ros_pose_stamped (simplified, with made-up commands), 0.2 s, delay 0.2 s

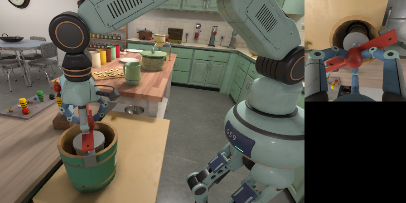R 605 -28 906, 0 -8 -100, 83 55 -4, 34, tips 0 -28 132, 20 11 131, -21 12 132. Base. Camera 546 390 1189, -28 -85 -45, -96 28 7
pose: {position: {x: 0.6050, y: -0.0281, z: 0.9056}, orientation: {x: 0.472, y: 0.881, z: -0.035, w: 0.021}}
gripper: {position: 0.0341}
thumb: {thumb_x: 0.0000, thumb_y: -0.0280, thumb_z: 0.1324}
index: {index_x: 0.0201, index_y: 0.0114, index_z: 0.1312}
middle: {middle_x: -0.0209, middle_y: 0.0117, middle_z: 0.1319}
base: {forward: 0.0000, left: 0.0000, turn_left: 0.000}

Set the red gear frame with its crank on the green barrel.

pose: {position: {x: 0.6046, y: -0.0279, z: 0.8973}, orientation: {x: 0.472, y: 0.881, z: -0.036, w: 0.022}}
gripper: {position: 0.0195}
thumb: {thumb_x: 0.0000, thumb_y: -0.0100, thumb_z: 0.1194}
index: {index_x: -0.0019, index_y: -0.0005, index_z: 0.1173}
middle: {middle_x: 0.0038, middle_y: -0.0018, middle_z: 0.1126}
